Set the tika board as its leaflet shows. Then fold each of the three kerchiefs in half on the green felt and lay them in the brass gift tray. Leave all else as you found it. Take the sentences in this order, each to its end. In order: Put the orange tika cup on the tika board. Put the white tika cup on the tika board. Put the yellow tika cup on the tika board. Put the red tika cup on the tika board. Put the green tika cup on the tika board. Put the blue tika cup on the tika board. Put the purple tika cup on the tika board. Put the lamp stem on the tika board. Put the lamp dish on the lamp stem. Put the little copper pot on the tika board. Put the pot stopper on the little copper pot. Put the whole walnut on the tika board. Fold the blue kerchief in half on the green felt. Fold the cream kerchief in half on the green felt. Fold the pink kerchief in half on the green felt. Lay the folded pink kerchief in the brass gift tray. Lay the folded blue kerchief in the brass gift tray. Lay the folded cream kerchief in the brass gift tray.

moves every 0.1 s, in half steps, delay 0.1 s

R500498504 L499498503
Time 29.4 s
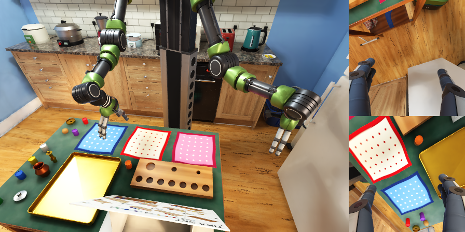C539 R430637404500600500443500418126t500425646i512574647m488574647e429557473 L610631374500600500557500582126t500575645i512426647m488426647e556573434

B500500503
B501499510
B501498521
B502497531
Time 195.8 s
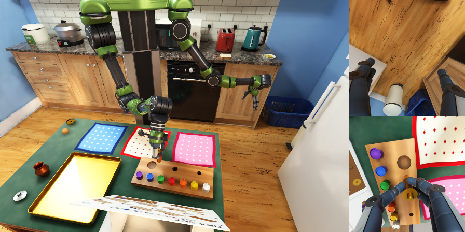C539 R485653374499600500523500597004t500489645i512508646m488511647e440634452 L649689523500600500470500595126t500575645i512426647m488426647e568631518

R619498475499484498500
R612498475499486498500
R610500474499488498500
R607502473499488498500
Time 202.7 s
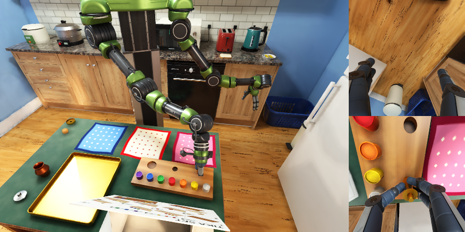C539 R529666363505600508506492599003t500489645i512508646m488510647e464605436 L649689523500600500470500595126t500575645i512426647m488426647e568631518

R496492501
hold
R496494501
hold
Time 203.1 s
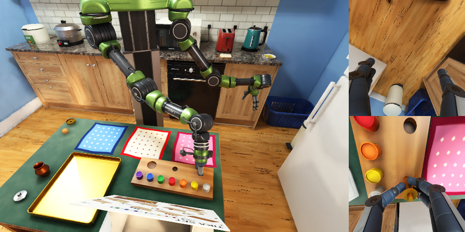C539 R529665363505600508506492599003t500489645i512508646m488510647e464606436 L649689523500600500470500595126t500575645i512426647m488426647e568631518

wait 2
R497500503t500514494i500492497m500483492
R497506503t500515493m500482491
R497510503
R498512501i500492496
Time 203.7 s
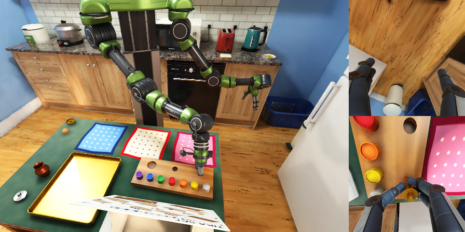C539 R529666363505600508506492599003t500489645i512508646m488510647e464606436 L649689523500600500470500595126t500575645i512426647m488426647e568631518

R496514501
R496518501
R494522502
R495524504
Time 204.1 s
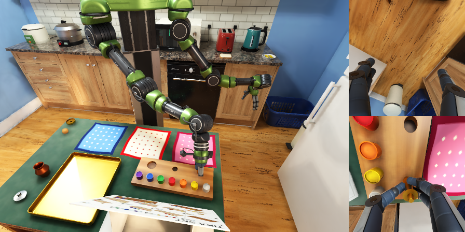C539 R529666363506600507506492600003t500490644i512508645m488510647e464605436 L648688524500600500470500595126t500575645i512426647m488426647e568631518

R495528504
R495530504t500515493i500489496m500485494
hold
R495528504
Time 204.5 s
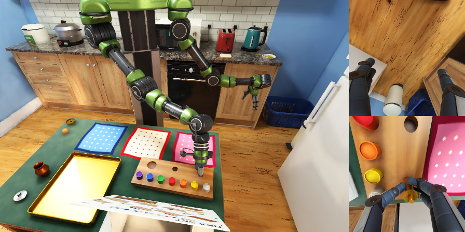C539 R529666363506600507506492600003t500490644i512509645m488511646e464604436 L648688524500600500470500595126t500575645i512426647m488426647e568631518

R495522504
R495516504
R495508504
R495500504
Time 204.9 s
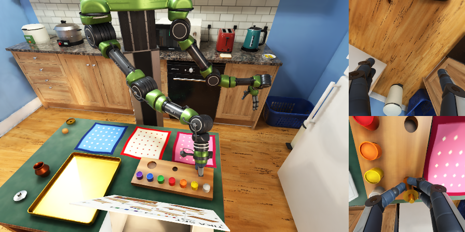C539 R529666363506600508506492599003t500490644i512509645m488511647e465604435 L648689524500600500470500595126t500575645i512426647m488426647e568631518

R495494504
R495490504
R495488504
R497488503
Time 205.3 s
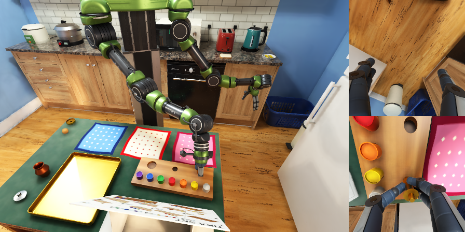C539 R529666363505600508506491599002t500490644i512508646m488512647e464605436 L649689523500600500470500595126t500575645i512426647m488426647e568631518

R497490503
hold
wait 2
R496500501
R496502501
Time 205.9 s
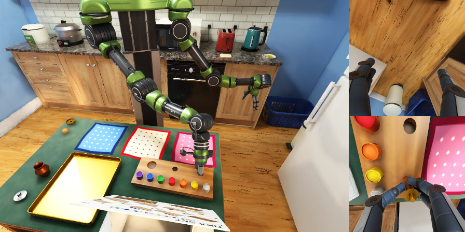C539 R529665363505600508506492599002t500490644i512508646m488512647e464606436 L649689523500600500470500595126t500575645i512426647m488426647e568631518

R496506501
R496506501
hold
hold
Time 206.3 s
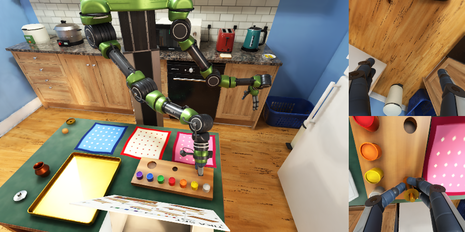C539 R529666363505600508506492599002t500490644i512508646m488512647e464606436 L649689523500600500470500595126t500575645i512426647m488426647e568631518

hold
R496502501t500507497i500494498m500491497
Rt500499500i500499500m500499500
Rt500499500i500502500m500501500
